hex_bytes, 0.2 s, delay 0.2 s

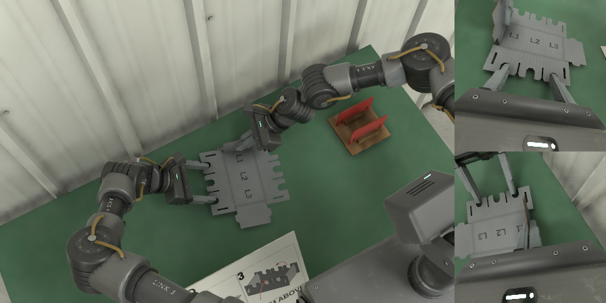R -30 1389 617, -65 75 -14, -21 0 98, 1. L -118 1406 521, 75 64 16, 21 0 -98, 81. Camera 1423, -4 92 40, 100 5 0

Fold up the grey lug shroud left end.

80B7FB80F7F97BA7F8FFC84C8027F07F26AC7F05B9
